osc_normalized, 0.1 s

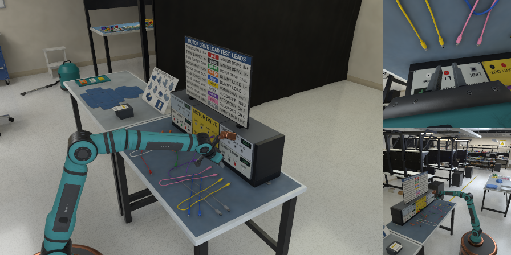R 895 -274 107, 58 3 -82, -4 100 1, 26. Camera -125 -1305 1070, 56 69 -46, 77 -64 -2

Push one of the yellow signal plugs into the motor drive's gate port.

[0.001, -0.005, -0.014, 0.000, 0.000, 0.000, 0.54]
